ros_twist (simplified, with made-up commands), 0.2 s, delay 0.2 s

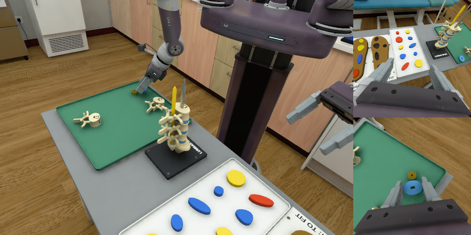R 290 -351 46, 29 -48 -83, -86 -51 -1, 49. L 402 242 216, 60 -46 -66, -64 -77 -5, 94. Base. Camera 875 191 532, -66 -41 -63, -57 82 6

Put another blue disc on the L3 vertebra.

right_twist: {linear: {x: 0.097, y: 0.166, z: 0.214}, angular: {x: 0.00, y: -0.01, z: 0.46}}
right_gripper: {position: 0.046}
left_twist: {linear: {x: -0.002, y: 0.000, z: 0.001}, angular: {x: 0.00, y: 0.00, z: 0.00}}
left_gripper: {position: 0.094}
cmd_vel: {linear: {x: 0.000, y: 0.000}, angular: {z: 0.00}}
